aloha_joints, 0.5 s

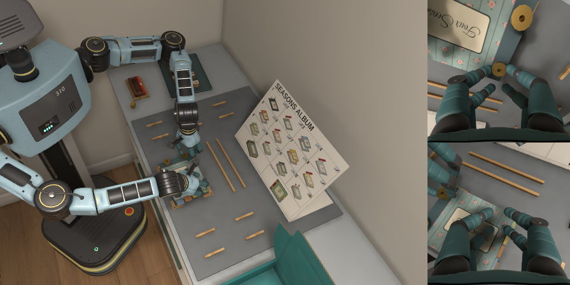R joints 74 1 -88 54 -79 50 -131, 547 157 74, 6 64 -77, 100 -9 0, 17, tips 19 -16 131, 19 17 131, -19 16 131, -19 -16 131. L joints 74 61 -85 110 -100 84 -143, 441 251 64, 0 -1 -100, -98 21 0, 20, tips 19 19 131, 19 -18 131, -19 -13 130, -19 13 130. Torso joints 672. Base. Camera 903 -374 1132, -30 53 -79, 84 54 4
[1.286, 1.066, -1.475, 1.924, -1.749, 1.470, -2.493, 0.18, 0.019, 0.019, 0.131, 0.019, -0.018, 0.131, -0.019, -0.013, 0.130, -0.019, 0.013, 0.130, 1.299, 0.014, -1.528, 0.949, -1.373, 0.870, -2.290, 0.15, 0.019, -0.016, 0.131, 0.019, 0.017, 0.131, -0.019, 0.016, 0.131, -0.019, -0.016, 0.131, 0.672, 0.000, 0.000, 0.000]

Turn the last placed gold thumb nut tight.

[1.291, 1.053, -1.478, 1.907, -1.752, 1.471, -2.707, 0.05, 0.019, 0.007, 0.127, 0.018, -0.002, 0.125, -0.019, -0.003, 0.126, -0.019, 0.003, 0.126, 1.289, 0.008, -1.531, 0.937, -1.377, 0.863, -2.301, 0.15, 0.019, -0.016, 0.130, 0.019, 0.016, 0.132, -0.019, 0.016, 0.131, -0.019, -0.022, 0.134, 0.672, 0.000, 0.000, 0.000]
